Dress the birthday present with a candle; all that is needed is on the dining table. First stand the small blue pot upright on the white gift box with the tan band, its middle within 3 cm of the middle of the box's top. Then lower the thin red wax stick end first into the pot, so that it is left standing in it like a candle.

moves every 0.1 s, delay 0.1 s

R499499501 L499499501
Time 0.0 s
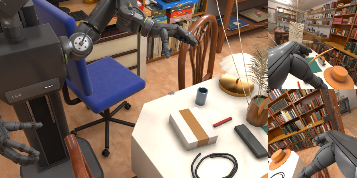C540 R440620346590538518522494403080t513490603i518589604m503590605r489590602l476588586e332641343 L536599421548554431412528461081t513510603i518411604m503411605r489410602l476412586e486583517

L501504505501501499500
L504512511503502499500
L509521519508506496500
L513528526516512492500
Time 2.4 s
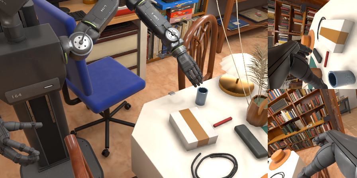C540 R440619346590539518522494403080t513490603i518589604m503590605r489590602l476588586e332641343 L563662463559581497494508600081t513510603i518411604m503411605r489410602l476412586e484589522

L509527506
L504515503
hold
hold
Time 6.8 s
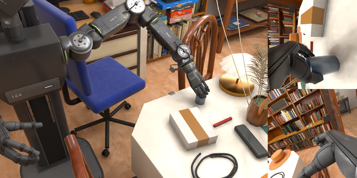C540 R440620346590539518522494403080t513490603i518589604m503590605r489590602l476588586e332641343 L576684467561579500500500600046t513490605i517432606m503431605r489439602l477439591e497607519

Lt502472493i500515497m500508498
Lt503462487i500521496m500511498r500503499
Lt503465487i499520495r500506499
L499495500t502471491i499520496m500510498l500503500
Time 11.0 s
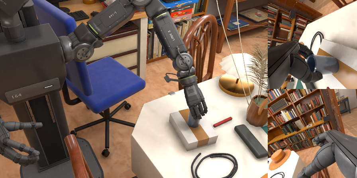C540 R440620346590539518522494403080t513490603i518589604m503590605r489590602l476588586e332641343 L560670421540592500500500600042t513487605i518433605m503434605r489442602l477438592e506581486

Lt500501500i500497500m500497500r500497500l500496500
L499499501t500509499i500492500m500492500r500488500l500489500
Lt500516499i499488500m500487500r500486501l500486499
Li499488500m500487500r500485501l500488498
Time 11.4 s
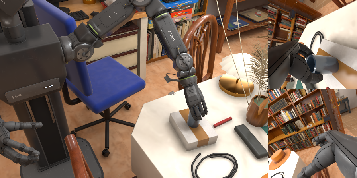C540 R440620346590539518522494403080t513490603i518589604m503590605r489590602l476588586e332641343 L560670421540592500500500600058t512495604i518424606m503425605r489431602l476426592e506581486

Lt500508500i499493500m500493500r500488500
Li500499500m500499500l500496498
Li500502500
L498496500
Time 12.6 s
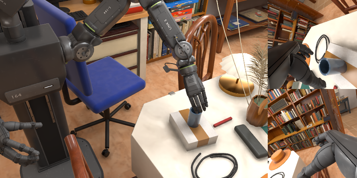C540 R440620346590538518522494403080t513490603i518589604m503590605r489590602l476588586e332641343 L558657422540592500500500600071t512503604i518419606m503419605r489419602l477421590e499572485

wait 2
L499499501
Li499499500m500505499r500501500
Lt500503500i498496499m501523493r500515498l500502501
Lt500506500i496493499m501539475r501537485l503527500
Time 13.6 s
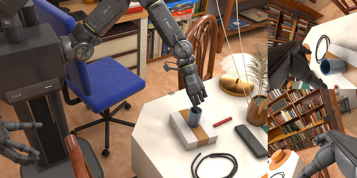C540 R440620346590539518522494403080t513490603i518589604m503590605r489590602l476588586e332641343 L558657422540592500500500600059t512510603i513414605m505463568r491466565l483468566e498571485

Lm500500496l500499494
Lr500500496l500499497
Ll500500498
hold
hold
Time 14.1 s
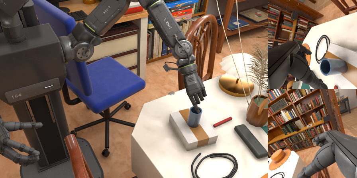C540 R440620346590539518522494403080t513490603i518589604m503590605r489590602l476588586e332641343 L558657422540592500500500600059t512510603i513414605m505463563r492467556l482467550e498572485

hold
L507503502500499500500t500495501i500502500e505507502
L516508505499496501500t500488501i500507500e510512500
L529516509499491502500t500484501i500511500e517518494
L540524512499485502500t500487500e521521487
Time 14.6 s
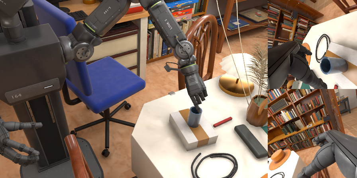C540 R440620346590538518522494403080t513490603i518589604m503590605r489590602l476588586e332641343 L561659422539592501498500600048t512503604i513420606m505463562r492467556l482467550e501575485

L545532513500481502500t500488500i500509499e525526483
L546538514500479503500t500487500i500511500
L541543513500479503500t500489500i500512500
L535546512499480502500t500496500i500504500
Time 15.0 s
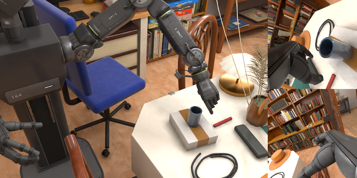C540 R440620346590539518522494403080t513490603i518589604m503590605r489590602l476588586e332641343 L576670427535594508477500597026t512487605i513433605m505463562r492467556l482467550e510584478

L525541509499486501500t501484497i501515497m500500498r500500498l500500498
L515533506500492500500t500499500i499503500m500501500r500499500l500499500
L507519504t500495499i500507499m500501500
L502509502t500505501i500496501m500500501r500500501l500500501
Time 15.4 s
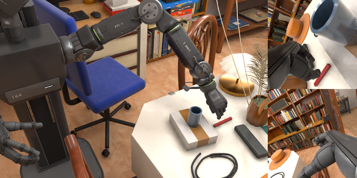C540 R441620346590539518522494403080t513490603i518589604m503590605r489590602l476588586e332641343 L584683429531594513463500593012t513478604i513443605m505464562r492466555l482467549e515594475

Li500497501
hold
hold
hold
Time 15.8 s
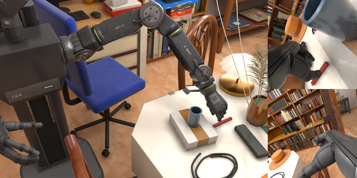C540 R440620346590539518522494403080t513490603i518589604m503590605r489590602l476588586e332641343 L584685430531594513462500593017t513481604i513439606m505464562r492466556l482467550e515594475

L500507500t500499500i500503499
L502515500i500502499
L504522500i500501500
L504524500
L503521501
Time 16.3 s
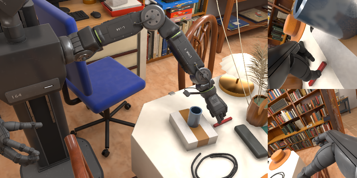C540 R440620346590539518522494403080t513490603i518589604m503590605r489590602l476588586e332641343 L586690429531594513462499593016t513480604i513441605m505464562r492466556l482467550e517600475

L501516502
L500509502
hold
hold
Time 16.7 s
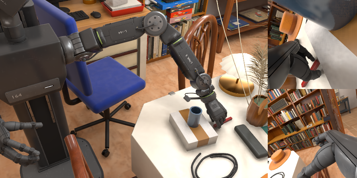C540 R441619346590539518522494403080t513490603i518589604m503590605r489590602l476588586e332641343 L586695430531594513463499593016t513480604i513440606m505464562r492466556l482467550e518604475

L499499500
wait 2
Lt500496500i500506500
hold
Lt500496500i500506500
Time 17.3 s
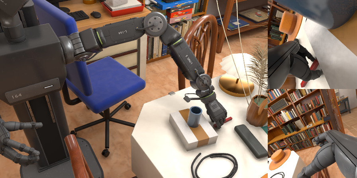C540 R440620346590539518522494403080t513490603i518589604m503590605r489590602l476588586e332641343 L587696430531594513463500593013t513478604i513443606m505464562r492466556l482467550e519604475

Lt499496500i500506500
Li500506500
Lt500497500i501507499
Lt500496500i501507499
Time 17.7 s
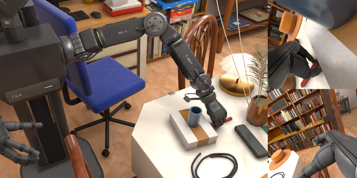C540 R440620346590539518522494403080t513490603i518589604m503590605r489590602l476588586e332641343 L587696430531594513463500593006t512474604i513448606m505464562r492466556l482467550e518604475

Lt500496500i501506500
Lt501496499i501504499r500500499
Lt501493498i501508497m500500497r500500498l500500498
L499496500i501508496r500500497l501500498
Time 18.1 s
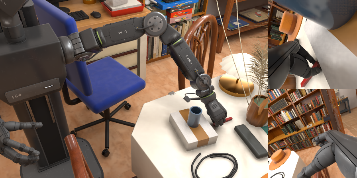C540 R440619346590539518522494403080t513490603i518589604m503590605r489590602l476588586e332641343 L586695430531594513463500593003t512473605i514453607m505464562r492466555l482467550e519604475

L499490500t501488497i501509497
L498480501497499500500t501490498i501506498m500500497r500500498l501500498
L497469501494496501500t501491498r500500498l500500498
L496461501488490503500i502509498r500499498
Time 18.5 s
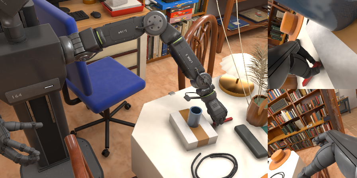C540 R441620346590539518522494403080t513490603i518589604m503590605r489590602l476588586e332641343 L587693430531594513462500593002t512473605i513452606m505463559r492466553l483467548e518602476

L496459502481485506500l500499499
L494461502476481507500
L493463502473479508500
L492464501472478508500
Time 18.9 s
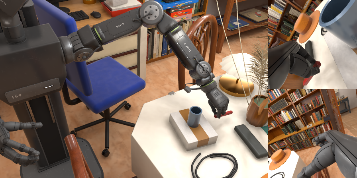C540 R440620346590538518522494403080t513490603i518589604m503590605r489590602l476588586e332641343 L585679430525597496446517582002t512473605i514453607m505463557r492466551l482466546e513596487

L490465501472478508500t501491498i500509497
L488465500472478508500t501490498i500510497m500500499r499499499l500500499
L487466500472478508500t502489497
L486466499472478508500i502511496m500499498r500499498l500500498
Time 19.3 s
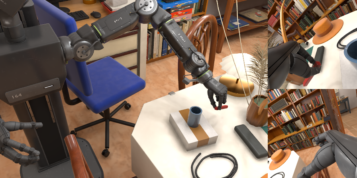C540 R440619346590538518522494403080t513490603i518589604m503590605r489590602l476588586e332641343 L582667429520593470425534557002t512473605i513453606m505463557r492465550l482466546e508599502

L484467498472478508500
L483468498472478508500m500499498l500499499
L482468497471478508500
L480469497471478507500
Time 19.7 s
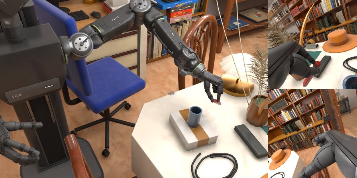C540 R440619347590539518522494403080t513490603i518589604m503590605r489590602l476588586e332641343 L578658428522584450412540528003t513473605i513453606m505462555r492465549l482466544e504605511

L479469497472478507500e489516517
L477471497472478507500e492512511
L476472496472478508500e495512508
L473474495471478508500e498511504
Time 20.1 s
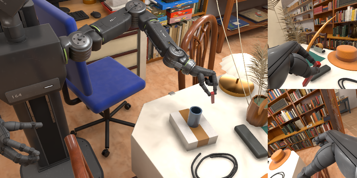C540 R440620347590539518522494403080t513490603i518589604m503590605r489590602l476588586e332641343 L572648427531567432407535492003t513473605i514453606m505462554r492464549l482465544e500611518

L470476494472478508500e502512500
L469483494476481506500
L472494494482486504500
L479501496489492503500
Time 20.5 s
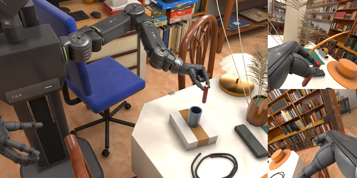C540 R440620346590539518522494403080t513490603i518589604m503590605r489590602l476588586e332641343 L563640424544547424411519459003t513473605i514453606m505462554r492464549l482465544e499615519

L487503497
Lt501490497i501510497
L497500500t501492498i501508498m500501501
Lm500501502r500500501l500501501
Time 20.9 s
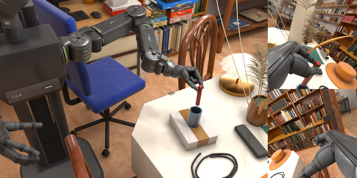C540 R440619346590539518522494403080t513490603i518589604m503590605r489590602l476588586e332641343 L558640423549540423413512452003t513472605i513452607m505462554r492464549l482465544e500616518

Lt501493498r500501501
hold
hold
L499503501497500501500
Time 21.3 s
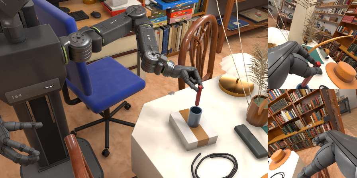C540 R440620346590539518522494403080t513490603i518589604m503590605r489590602l476588586e332641343 L558640423549541423413512452003t512473605i513453606m505463556r492465550l482466545e500616518

L499508501494500502500
L500518501494500503500
L500528502495500502500e503508498
L500537502497500502500e504519498
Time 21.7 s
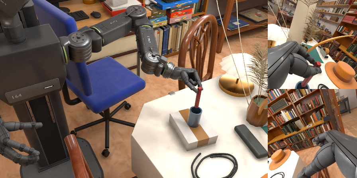C540 R440619346590539518522494403080t513490603i518589604m503590605r489590602l476588586e332641343 L558643423548538421413508451003t512473605i513453606m505463556r492465550l482466545e500617518

Re499500500 L499540501498500501500e503530498
Re500499500 L498537500e502532498
L498531500e500529499
L498523500t501490497i501508497l501500501e500523497
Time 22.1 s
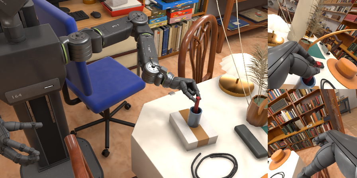C540 R441620347590539518522494403080t513490603i518589604m503590605r489590602l476588586e332641343 L558657424547536420413505451003t512473605i513453606m505463556r492465550l482466545e501627517

L498516500t501491498e500515498
L498509500t501492498i501507498e500509499
Li501508498m500500501r500500501
hold
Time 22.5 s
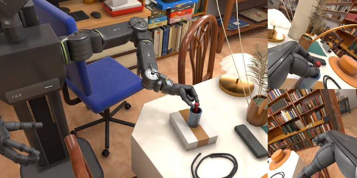C540 R440620346590539518522494403080t513490603i518589604m503590605r489590602l476588586e332641343 L558662423547536420413505451003t512473605i513452607m505463556r492465550l482466546e501631517

hold
hold
Lt501496499i501504499
Lt500499500i500499500
Lt500501500
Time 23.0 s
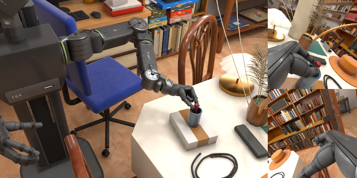C540 R440620346590539518522494403080t513490603i518589604m503590605r489590602l476588586e332641343 L558662423547536420413505451003t512474605i513453606m505463557r492465551l482466546e501631517

Lt500501500i499498500
Lt500502499i499497500
Lt500502499i499495500
Lt501507499i499486498m500500502r500500502l500500501
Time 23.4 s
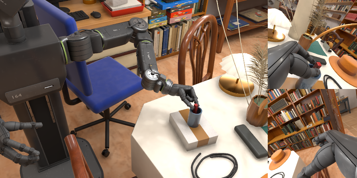C540 R440620346590539518522494403080t513490603i518589604m503590605r489590602l476588586e332641343 L558662423547536420413505451006t512476605i513453606m505463557r492465551l482466546e501631517

Lt501512500i499479499m500500503r500501502
Lt500513500i499480499m500500502r500501503l500500502
Lt500507500i500491499m500500502
Lt500501500m500500503
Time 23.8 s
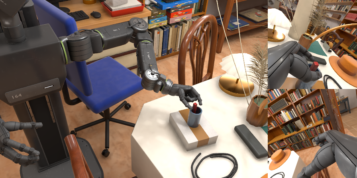C540 R440620346590539518522494403080t513490603i518589604m503590605r489590602l476588586e332641343 L558662423547536420413505451027t512488605i512433606m505463560r492466553l482466548e501631517

Lr500500502l500500501
L498496502t500498500i500501500
L496490506l500500501
L492479512l500501501
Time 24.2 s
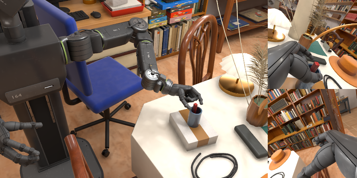C540 R440620346590539518522494403080t513490603i518589604m503590605r489590602l476588586e332641343 L558662424547536420413505451026t512487605i513434605m505463562r492466555l482466549e500631518

L488468520l500501501
L483460527
L480457532
L481461530
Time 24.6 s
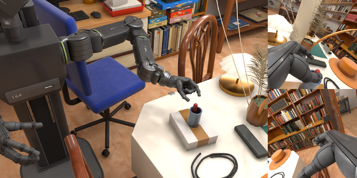C540 R441620346590539518522494403080t513490603i518589604m503590605r489590602l476588586e332641343 L555654429547537420413505451026t512487605i512435605m505463562r492466556l482467550e494631524

L484470525
L489480516
hold
hold
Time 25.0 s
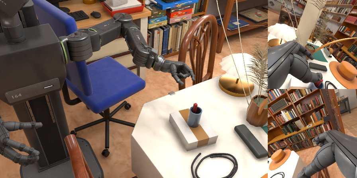C540 R440619346590538518522494403080t513490603i518589604m503590605r489590602l476588586e332641343 L550643438547537420413505451026t512487605i512435605m505463562r492466556l482467550e483630531

L499498502
hold
hold
hold
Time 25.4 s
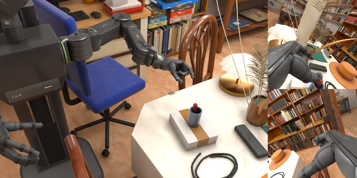C540 R440620346590539518522494403080t513490603i518589604m503590605r489590602l476588586e332641343 L549642438547536420413505451026t512487605i512435605m505463562r492466556l482467550e482630532

hold
hold
hold
hold
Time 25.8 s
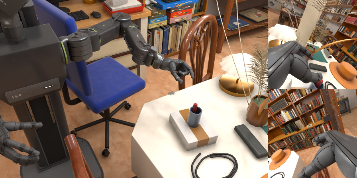C540 R440620346590539518522494403080t513490603i518589604m503590605r489590602l476588586e332641343 L549642438547536420413505451026t512487605i512435605m505463562r492466556l482467550e482630532

hold
hold
hold
hold
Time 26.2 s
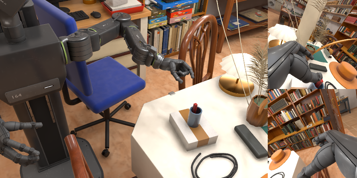C540 R440620346590539518522494403080t513490603i518589604m503590605r489590602l476588586e332641343 L549642438547536420413505451026t512487605i512435605m505463562r492466556l482467550e482630532

done
